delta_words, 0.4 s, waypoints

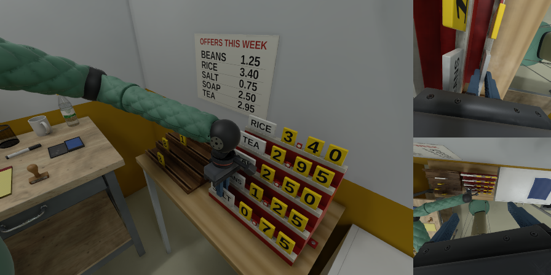R 211 -203 404, 0 100 0, 86 0 -51, 110. L 38 462 415, 0 100 0, -75 0 -66, 13. Camera 474, -1 53 85, 100 3 0

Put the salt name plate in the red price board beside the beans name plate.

R right 0 L left 5 up 68 near 3 tipaway 0 open 11
